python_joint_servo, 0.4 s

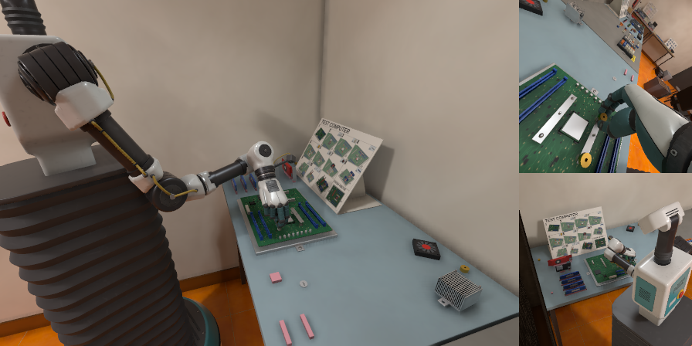R joints 19 4 76 -34 -107 103, 422 -369 57, -1 -3 -100, -37 -93 3, 10, tips 14 33 125, 24 59 125, 6 59 126, -10 42 56, -22 42 51. Torso joints 424. Base. Camera -21 -825 510, 58 71 -41, 76 -65 -6
arm.servo_j([0.335, 0.068, 1.334, -0.595, -1.869, 1.806])
arm.gripper.move(0.010)
arm.move_thumb(0.014, 0.033, 0.125)
arm.move_index(0.024, 0.059, 0.125)
arm.move_middle(0.006, 0.059, 0.126)
arm.move_ring(-0.010, 0.042, 0.056)
arm.move_little(-0.022, 0.042, 0.051)
torso.move(0.424)
base.move(0.000, 0.000, 0.000)

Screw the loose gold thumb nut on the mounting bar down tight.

arm.servo_j([0.092, 0.110, 1.653, -0.528, -1.496, 1.202])
arm.gripper.move(0.020)
arm.move_thumb(0.015, 0.029, 0.125)
arm.move_index(0.024, 0.064, 0.125)
arm.move_middle(0.006, 0.064, 0.126)
arm.move_ring(-0.010, 0.041, 0.057)
arm.move_little(-0.021, 0.041, 0.052)
